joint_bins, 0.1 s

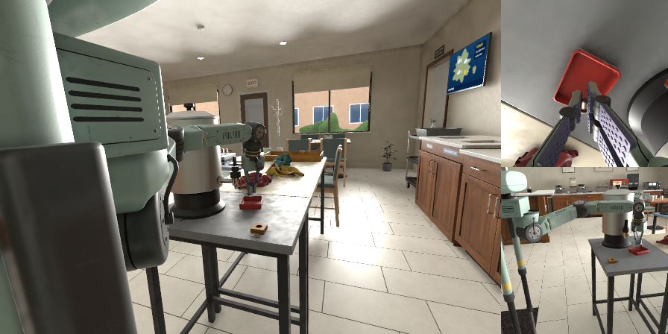R joints -40 103 96 63 86 87 113, 896 130 77, 13 13 -98, -70 71 0, 6. Torso joints 606. Base. Camera 58 -265 338, 89 42 -18, 42 -91 -5

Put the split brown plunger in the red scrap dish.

128 128 128 128 128 128 128 0 128 128 128 128
